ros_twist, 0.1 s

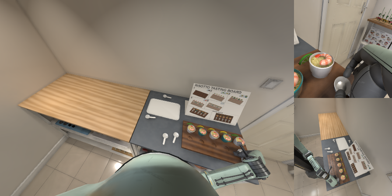R 458 -561 30, 38 3 -92, 31 -95 10, 19, tips 23 30 129, 23 81 131, 8 54 75, -14 52 67. Base. Camera 106 21 787, 66 18 -73, 26 -96 0

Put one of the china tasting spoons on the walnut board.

twist: {linear: {x: 0.010, y: 0.000, z: -0.006}, angular: {x: 0.01, y: 0.50, z: 0.00}}
gripper: {position: 0.003}
thumb: {thumb_x: 0.000, thumb_y: 0.000, thumb_z: 0.000}
index: {index_x: 0.000, index_y: 0.000, index_z: 0.000}
middle: {middle_x: 0.000, middle_y: 0.000, middle_z: 0.000}
ring: {ring_x: 0.000, ring_y: 0.000, ring_z: 0.000}
cmd_vel: {linear: {x: 0.000, y: 0.000}, angular: {z: 0.00}}
